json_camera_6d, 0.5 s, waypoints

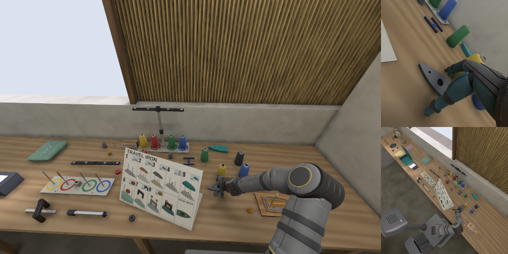R 168 347 819, 0 80 60, -10 -59 80, 81, tips 13 -11 103, 17 89 104, 3 90 105. Base. Camera 1575, 0 -81 -59
{"arm": {"position": [0.168, 0.347, 0.819], "rotation": [-0.995, 0.058, -0.084, -0.102, -0.593, 0.799], "gripper": 0.081, "thumb": [0.013, -0.011, 0.103], "index": [0.017, 0.089, 0.104], "middle": [0.003, 0.090, 0.105]}, "base": [0.000, 0.000, 0.000]}

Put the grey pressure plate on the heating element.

{"arm": {"position": [0.166, 0.358, 0.831], "rotation": [-0.995, 0.066, -0.078, -0.102, -0.593, 0.799], "gripper": 0.081, "thumb": [0.013, -0.011, 0.103], "index": [0.017, 0.089, 0.104], "middle": [0.003, 0.090, 0.105]}, "base": [0.000, 0.000, 0.000]}
